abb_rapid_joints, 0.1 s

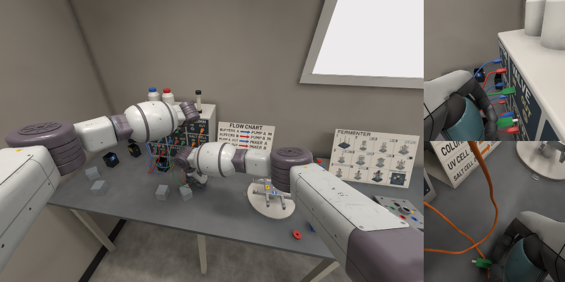R joints 84 11 -97 69 -113 83 -11, 753 60 810, 21 39 -90, -18 -89 -42, 1, tips 24 42 134, 27 74 135, 9 54 93. L joints 97 23 -93 73 -135 95 -37, 907 154 1048, 40 -5 -91, -11 -99 1, 0, tips 22 -47 133, 28 -63 136, 9 -56 78. Torso joints 541. Base. Camera 151 -6 1536, 82 -6 -58, -7 -100 0
T_ROB_R: MoveAbsJ [83.9,11.1,-97.4,69.0,-113.4,83.2,-11.4], vmax, fine, tool0;
T_ROB_R: g_MoveTo 1.3;
T_ROB_R: Set_thumb [24.2,42.1,133.7];
T_ROB_R: Set_index [26.7,73.6,135.1];
T_ROB_R: Set_middle [8.7,54.1,93.1];
T_ROB_L: MoveAbsJ [96.7,23.1,-93.3,72.8,-135.0,94.7,-37.3], vmax, fine, tool0;
T_ROB_L: g_MoveTo 0.0;
T_ROB_L: Set_thumb [22.1,-47.5,132.7];
T_ROB_L: Set_index [27.9,-63.2,136.1];
T_ROB_L: Set_middle [8.7,-55.5,78.5];
Set_torso [540.9];
Set_base [0.0,0.0,0.0];

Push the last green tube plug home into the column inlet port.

T_ROB_R: MoveAbsJ [83.7,11.2,-97.3,69.0,-113.4,82.6,-11.6], vmax, fine, tool0;
T_ROB_R: g_MoveTo 0.0;
T_ROB_R: Set_thumb [24.2,46.1,132.7];
T_ROB_R: Set_index [27.7,69.6,135.1];
T_ROB_R: Set_middle [8.7,54.1,93.2];
T_ROB_L: MoveAbsJ [96.8,23.1,-93.3,72.8,-134.9,94.7,-37.4], vmax, fine, tool0;
T_ROB_L: g_MoveTo 0.6;
T_ROB_L: Set_thumb [26.1,-58.9,126.8];
T_ROB_L: Set_index [30.9,-51.1,127.2];
T_ROB_L: Set_middle [8.7,-56.0,78.2];
Set_base [0.1,0.0,0.0];
